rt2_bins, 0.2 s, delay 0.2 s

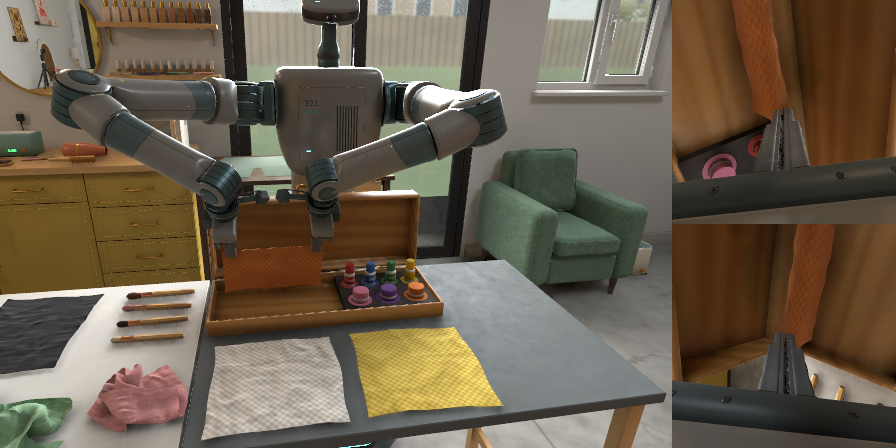R 353 -283 146, -57 0 -82, 82 1 -57, 2. L 350 -74 147, -57 0 -82, -82 -1 57, 2. Base. Camera 1376 -187 600, -92 15 -36, 15 99 1

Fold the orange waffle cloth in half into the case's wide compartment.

0 128 128 128 128 128 128 255 128 128 128 128 128 128 255 128 128 128
